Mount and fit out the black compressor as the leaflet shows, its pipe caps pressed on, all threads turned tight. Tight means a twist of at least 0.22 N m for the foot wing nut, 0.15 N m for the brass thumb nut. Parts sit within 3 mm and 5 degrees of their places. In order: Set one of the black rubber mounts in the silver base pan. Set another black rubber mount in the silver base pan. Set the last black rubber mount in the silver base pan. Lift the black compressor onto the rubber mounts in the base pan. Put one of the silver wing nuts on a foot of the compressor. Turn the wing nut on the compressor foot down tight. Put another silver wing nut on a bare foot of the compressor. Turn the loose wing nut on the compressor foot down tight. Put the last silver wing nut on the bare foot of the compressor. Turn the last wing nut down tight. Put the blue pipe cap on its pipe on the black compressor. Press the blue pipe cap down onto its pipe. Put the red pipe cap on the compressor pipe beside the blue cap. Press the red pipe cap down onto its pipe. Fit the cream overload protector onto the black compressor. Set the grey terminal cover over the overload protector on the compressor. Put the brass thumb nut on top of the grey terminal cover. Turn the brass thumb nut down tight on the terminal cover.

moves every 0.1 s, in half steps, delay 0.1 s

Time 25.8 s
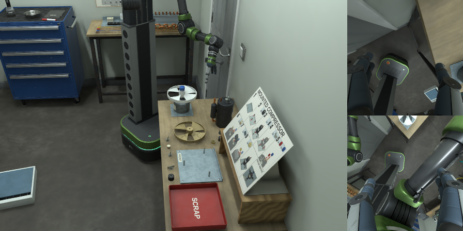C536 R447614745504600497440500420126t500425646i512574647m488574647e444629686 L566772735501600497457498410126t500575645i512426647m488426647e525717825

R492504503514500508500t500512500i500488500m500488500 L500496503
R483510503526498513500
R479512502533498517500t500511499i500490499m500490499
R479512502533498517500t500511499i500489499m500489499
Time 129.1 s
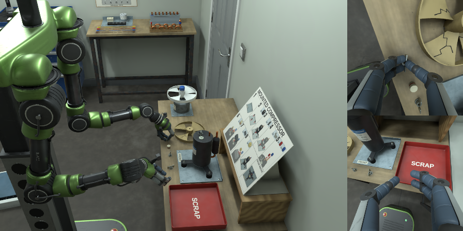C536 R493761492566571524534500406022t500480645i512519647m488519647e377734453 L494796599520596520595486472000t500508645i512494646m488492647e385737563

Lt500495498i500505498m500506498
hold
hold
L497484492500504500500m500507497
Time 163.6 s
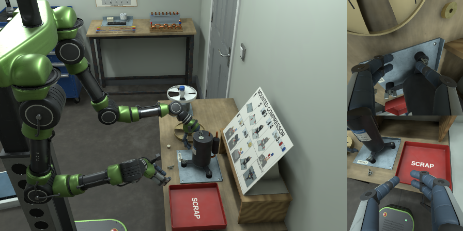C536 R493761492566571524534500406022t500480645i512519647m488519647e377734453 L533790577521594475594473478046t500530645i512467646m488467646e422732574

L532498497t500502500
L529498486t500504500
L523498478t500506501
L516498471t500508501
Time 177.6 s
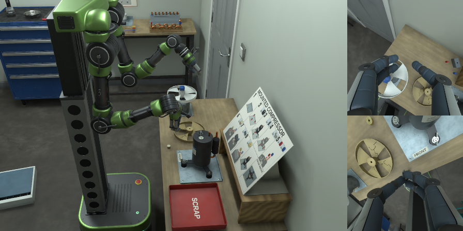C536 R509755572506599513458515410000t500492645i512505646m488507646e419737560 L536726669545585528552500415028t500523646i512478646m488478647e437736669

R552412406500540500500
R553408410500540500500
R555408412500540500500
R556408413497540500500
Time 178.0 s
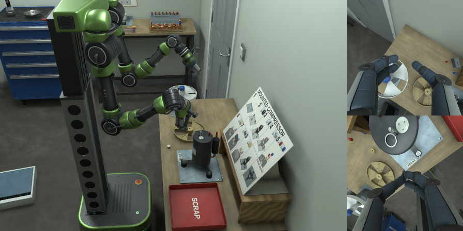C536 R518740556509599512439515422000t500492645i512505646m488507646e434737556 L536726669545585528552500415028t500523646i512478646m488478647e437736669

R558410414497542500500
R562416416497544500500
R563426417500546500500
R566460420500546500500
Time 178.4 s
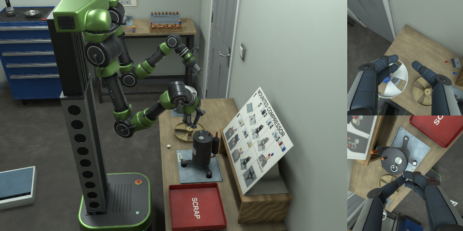C536 R528726541511599509421514440000t500492645i512505646m488507646e451734549 L536726669545585528552500415028t500523646i512478646m488478647e437736669

R566498425500546500500
R557552441499538499500
R542592457499530499500
R527622473499520499500
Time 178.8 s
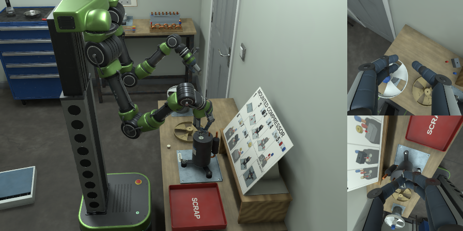C536 R539730530513599506409514460000t500492645i512505646m488507646e455732546 L537726669545585528552500415028t500523646i512478646m488478647e437736669

R515634484499514499500
R508640491499510499500
R504640496
R503636500
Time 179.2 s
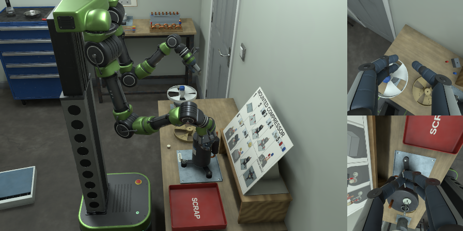C536 R541750527513599505407514467000t500492645i512505646m488507646e448735550 L536726669545585528552500415028t500523646i512478646m488478647e437736669

R500626500499502499500
R499602501
R496574502
R499540501
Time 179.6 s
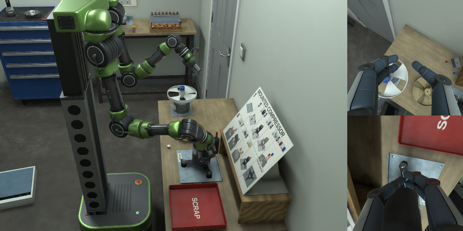C536 R542772527513599505406514468000t500492645i512505646m488507646e440736553 L536726669545585528552500415028t500523646i512478646m488478647e437736669

R499518501
hold
hold
hold
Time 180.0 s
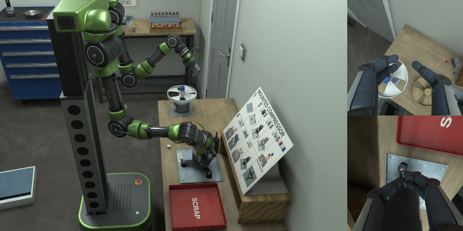C536 R542774527514599505407514468000t500492645i512505646m488507646e440736553 L536726669545585528552500415028t500523646i512478646m488478647e437736669

R504508504
R512520505
R520534508499498499500
R523540508
R517538508
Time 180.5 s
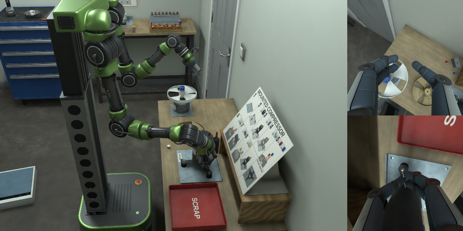C536 R544778528514599504407515467000t500492645i512505646m488507646e441736553 L536726669545585528552500415028t500523646i512478646m488478647e437736669

R512532505
R503522503
hold
hold
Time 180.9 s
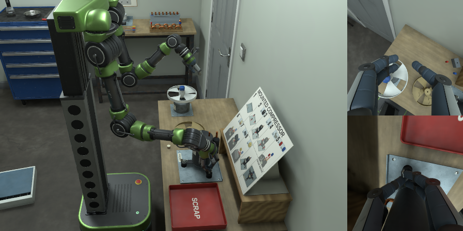C536 R547784529514599504407515467000t500492645i512505646m488507646e442736553 L537726669545585528552500415028t500523646i512478646m488478647e437736669

hold
hold
R500504500
R500508500
R500512500
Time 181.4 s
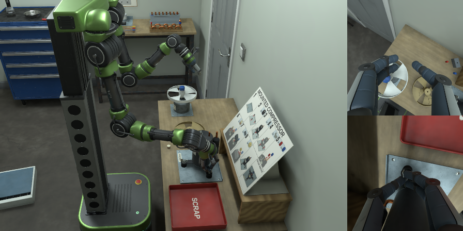C536 R547784529514599504407515467000t500492645i512505646m488507646e442736553 L536726669545585528552500415028t500523646i512478646m488478647e437736669

R499512501
R497508500
hold
R497500500
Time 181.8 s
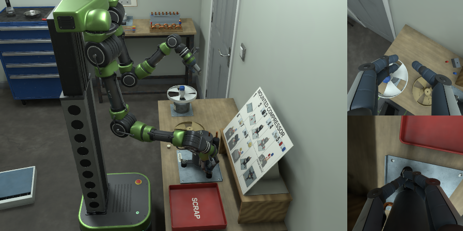C536 R547786529514599504407515467000t500492645i512505646m488507646e442736553 L536726669545585528552500415028t500523646i512478646m488478647e437736669

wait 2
Rt500505498i500495498m500497498
R499498499t500499500i500499500m500499500
Rt500498500i500502500m500501500
R497498497t500497500i500503500m500503500
R498500496504500498500t500497500i500504500m500504500
R498500496507500498500t500492500i500510500m500508500
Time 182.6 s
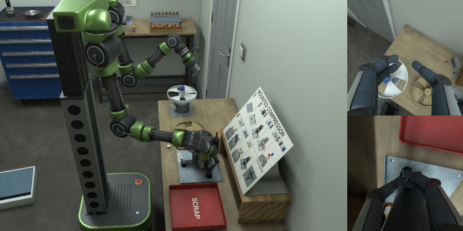C536 R546786528514599504407515467001t500489645i512508647m488509646e442736553 L536726669545585528552500415028t500523646i512478646m488478647e437736669

R498502496510500498500t500481500i500517500m500516500
R499502499511502497500t500477500i500522500m500521500
R497502500511502497500t500485500
R496502499511502497500
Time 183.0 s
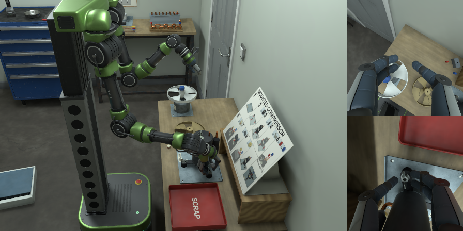C536 R547787528516598510407518468039t500469645i512526647m488526646e442736552 L536726669545585528552500415028t500523646i512478646m488478647e437736669

R494502497511500497500m500504500
R491502498513500498500
R491502498513500498500i500501500
R490502496510500498500
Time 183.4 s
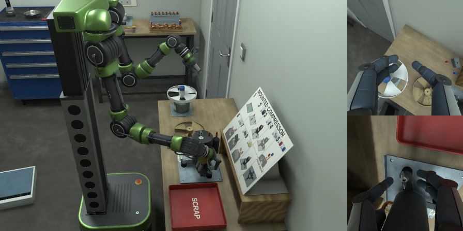C536 R546788528517597516407522470049t500466645i512532647m488532646e442736551 L536726669545585528552500415028t500523646i512478646m488478647e437736669

R491504498511500497500
R490504499511502497500
R490504499511502497500
R490502496510502498500
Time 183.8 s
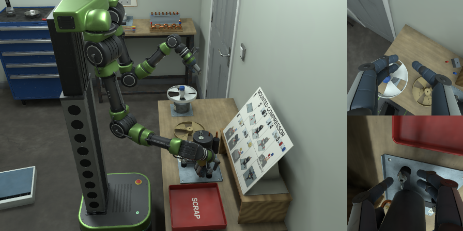C536 R545788527519595523407525472049t500466645i512533647m488532646e442736551 L536726669545585528552500415028t500523646i512478646m488478647e437736669

R490502490507500498500
R488500483
R485500478
R484498477
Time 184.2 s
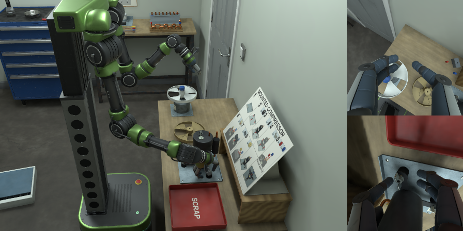C536 R543789525520594526408527473049t500466645i512533647m488532646e442736550 L536726669545585528552500415028t500523646i512478646m488478647e437736669

R478498477
R472498483
R467498491t500502500
R463498501t500503500
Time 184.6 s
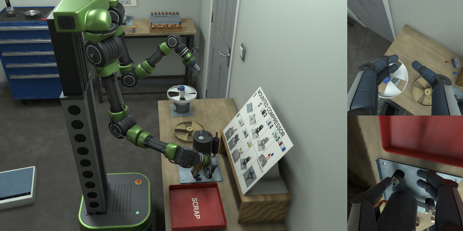C536 R540789522520594526408527473052t500463645i512533647m488532646e440736550 L537727669545585528552500415028t500523646i512478646m488478647e437736669

R467498513t500504500
R471500522t500505500
R480500530t500506500
R489500536
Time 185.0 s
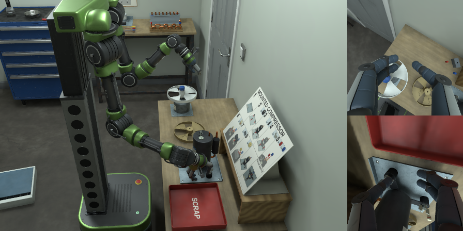C536 R535789523520594526407527474050t500465646i512533647m488532646e436737553 L536726669545585528552500415028t500523646i512478646m488478647e437736669

R499498537
R511498535
R521498527t500499500
R528500520t500497500
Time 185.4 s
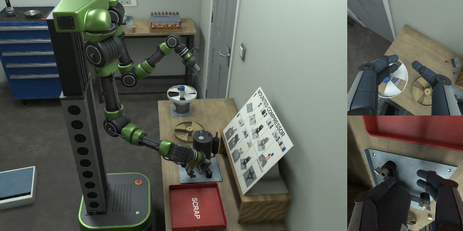C536 R535789529520594526407527473045t500470645i512533647m488532646e434737555 L536726669545585528552500415028t500523646i512478646m488478647e437736669

R531500507t500496500
R532500497t500495500
R529498486t500494501
R525498476t500494501
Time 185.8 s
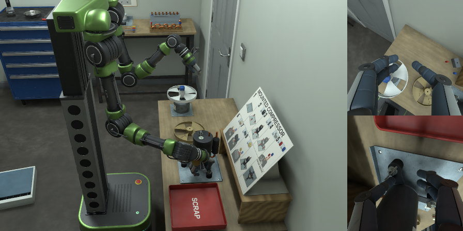C536 R540789530520594527407527473045t500470645i512533647m488532646e438736553 L536726669545585528552500415028t500523646i512478646m488478647e437736669

R516498468t500494501
R504498463
R492498465t500497500
R482498470
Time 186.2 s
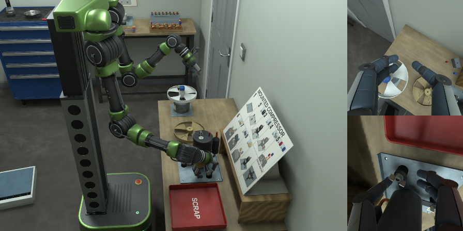C536 R543789526520594527408527473052t500463646i512533647m488532646e442736550 L537727669545585528552500415028t500523646i512478646m488478647e437736669

R472498477t500501500
R467498486t500503500
R466500496t500504499
R465500506t500506499
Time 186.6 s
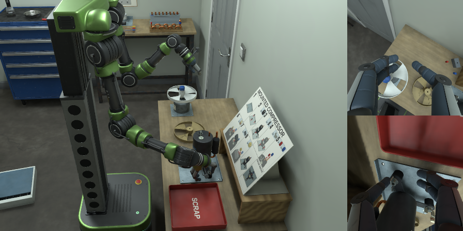C536 R539789522520594526408527473055t500460646i512533647m488532646e439736551 L537726669545585528552500415028t500523646i512478646m488478647e437736669

R470498518t500507499
R473498527t500507499
R484498535t500507499
R493500537
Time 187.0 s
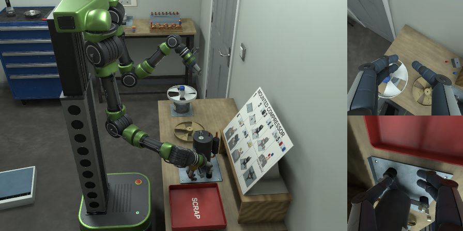C536 R535789524520594526407527474049t500466645i512533647m488532646e435737554 L536726669545585528552500415028t500523646i512478646m488478647e437736669

R507500537
R517500532
R525498523t500498501
R529498513t500496501
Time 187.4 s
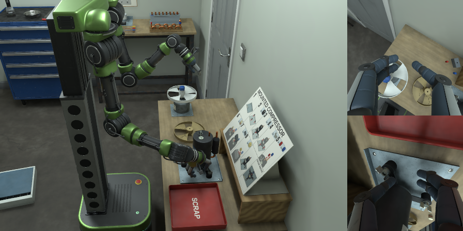C536 R536789529520594526407527473044t500471644i512533647m488532646e435737554 L536726669545585528552500415028t500523646i512478646m488478647e437736669

R531498502
R532498492t500494501
R526500481t500493502
R519498474t500493502
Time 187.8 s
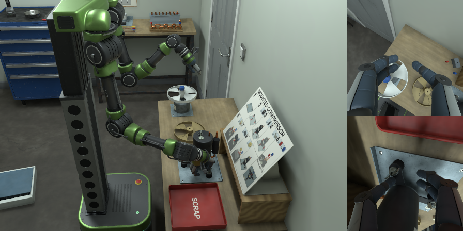C536 R541789530520594527408527473045t500469645i512533647m488532646e439736552 L536726669545585528552500415028t500523646i512478646m488478647e437736669

R507500469t500494501
R500498470t500496500
R496498477
hold
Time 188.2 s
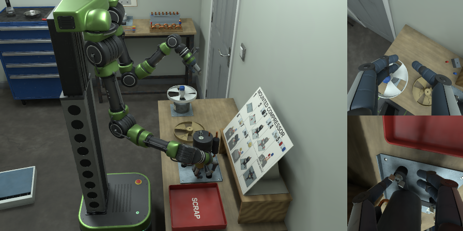C536 R543789526520594527408527473053t500462646i512533647m488532646e441736550 L537727669545585528552500415028t500523646i512478646m488478647e437736669

Rt500502499
Rt500503499
Rt500504499
Rt500504500
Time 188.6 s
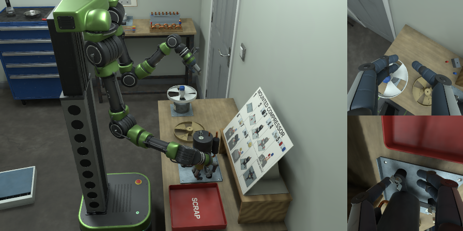C536 R543789524520594526408527473053t500462646i512533647m488532646e442736550 L536726669545585528552500415028t500523646i512478646m488478647e437736669

R497498500t500504500
Rt500504500
R494498497t500504499
R490498490t500505499
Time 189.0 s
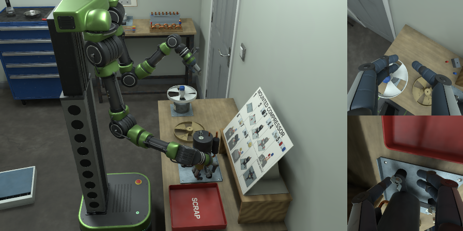C536 R543789524520594526408527473051t500464646i512533647m488532646e442736550 L537726669545585528552500415028t500523646i512478646m488478647e437736669

R484498485
R477498484
R470498488
R466500496
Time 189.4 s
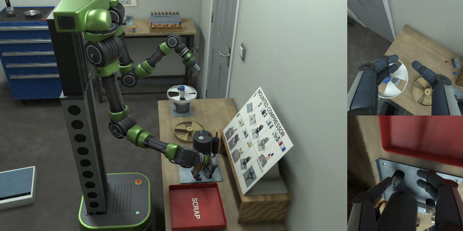C536 R540789522520594526408527473050t500465645i512533647m488532646e440736550 L537727669545585528552500415028t500523646i512478646m488478647e437736669

R465500508t500505500
R470498518
R476500526
R484498532
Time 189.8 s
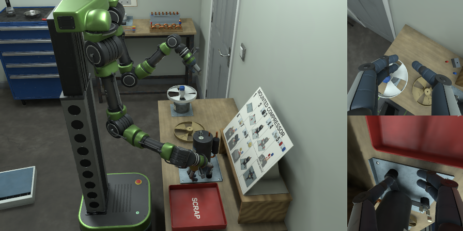C536 R535789523520594526407527473047t500468646i512533647m488532646e436737553 L536726669545585528552500415028t500523646i512478646m488478647e437736669

R494500536
R506498535t500500499
R515500531t500498500
R523498522t500496500
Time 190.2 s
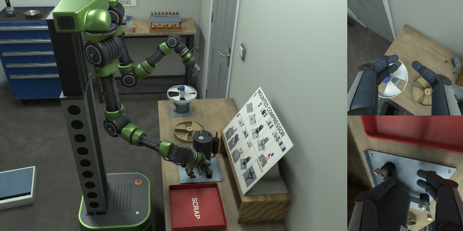C536 R534789528520594526407527473044t500471645i512533647m488532646e434737555 L536726669545585528552500415028t500523646i512478646m488478647e437736669

R529500513
R531498502t500495501
R531498493t500494501
R526498483t500493501
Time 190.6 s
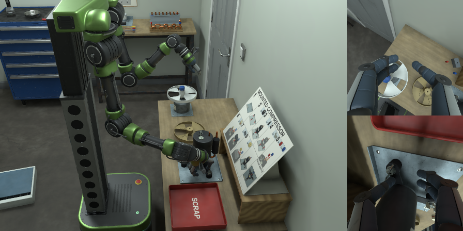C536 R539790530520594526407527473045t500470645i512533647m488532646e438736553 L536726669545585528552500415028t500523646i512478646m488478647e437736669

R522498474
R511498467t500495500
R500498465t500496500
R490498466t500498500
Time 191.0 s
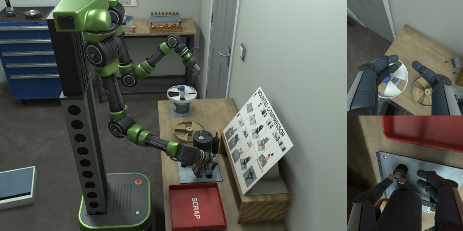C536 R543790527520594527408527473051t500464645i512533647m488532646e441736551 L537727669545585528552500415028t500523646i512478646m488478647e437736669

R480498471
R474498478t500502500
R468498487t500504500
R465500497t500505500
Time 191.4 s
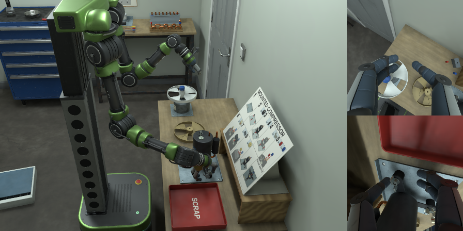C536 R540790522520594526408527473055t500460646i512533647m488532646e440736550 L537726669545585528552500415028t500523646i512478646m488478647e437736669

R465500508t500506500
R468500520t500507500
R476500526t500507499
R486498533t500507499
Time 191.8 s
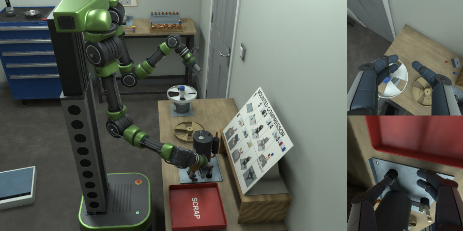C536 R535790523520594526407527474051t500464646i512533647m488532646e436737553 L537726669545585528552500415028t500523646i512478646m488478647e437736669

R496500537
R507500537
R517500532
R525498523t500498501
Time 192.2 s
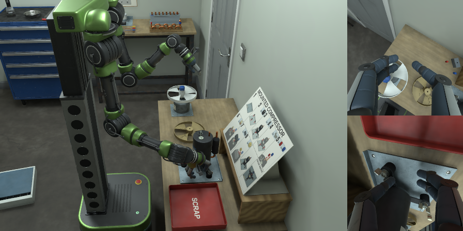C536 R535790528520594526407527474044t500471645i512533647m488532646e434737555 L536726669545585528552500415028t500523646i512478646m488478647e437736669

R529498513t500496501
R531498502t500495501
R529498492t500494501
R526500481t500493501
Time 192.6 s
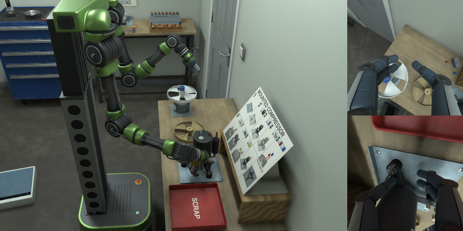C536 R540790530520594526407527473044t500471645i512533647m488532646e438736553 L536726669545585528552500415028t500523646i512478646m488478647e437736669

R520498472t500493500
R510500466t500494500
R499498466t500496500
R487498467
